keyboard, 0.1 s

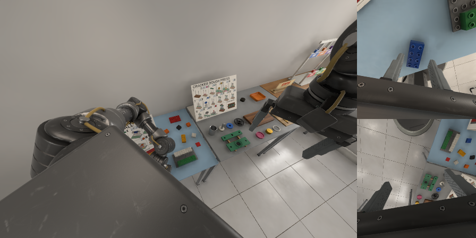R 247 255 152, 0 100 0, -78 0 62, 110. L -93 750 206, 0 100 0, 97 0 -23, 50. Base. Camera 806, 0 77 64, 100 0 0

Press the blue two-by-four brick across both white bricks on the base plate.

L> a1 f1
